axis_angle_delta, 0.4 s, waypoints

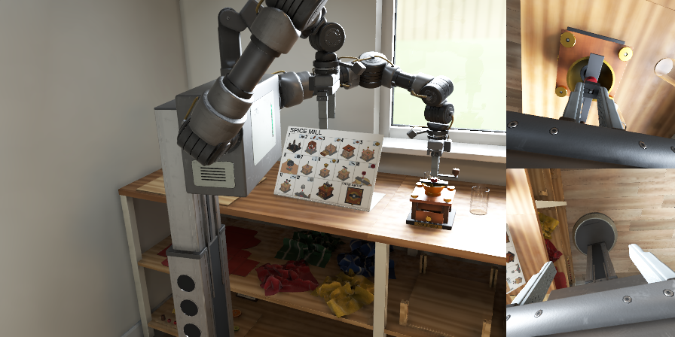R 316 -21 468, 0 0 -100, 0 -100 0, 110. L 610 417 182, 0 1 -100, 16 99 0, 21. Base. Camera 525 -1216 755, -32 89 -33, 95 31 -6

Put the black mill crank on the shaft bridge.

right position: 0.1 0.0 0.0
left position: 0.1 0.0 -0.6; gripper: 0.0
base: 0.0 0.0 0.0
